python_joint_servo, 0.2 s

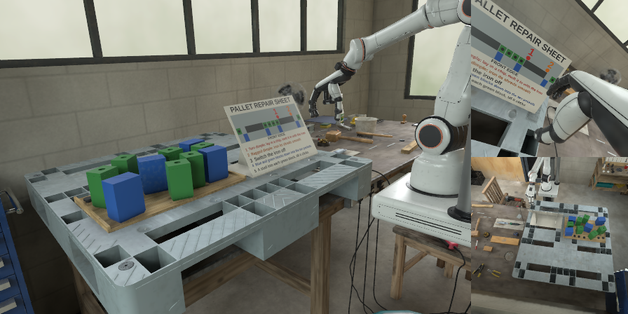R joints 16 -17 125 1 41 -27, 525 -86 1171, 3 1 -100, 99 -12 3, 97, tips 22 7 177, 34 125 178, 9 126 178, -14 57 93, -31 56 85. Torso joints 573. Base. Camera -223 1093 1396, 72 -63 -28, -67 -74 -6
arm.servo_j([0.286, -0.303, 2.176, 0.019, 0.708, -0.473])
arm.gripper.move(0.097)
arm.move_thumb(0.022, 0.007, 0.177)
arm.move_index(0.034, 0.125, 0.178)
arm.move_middle(0.009, 0.126, 0.178)
arm.move_ring(-0.014, 0.057, 0.093)
arm.move_little(-0.031, 0.056, 0.085)
torso.move(0.573)
base.move(0.000, 0.000, 0.000)

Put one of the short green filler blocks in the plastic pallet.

arm.servo_j([0.113, -0.339, 2.207, -0.202, 0.708, -0.137])
arm.move_little(-0.030, 0.056, 0.085)
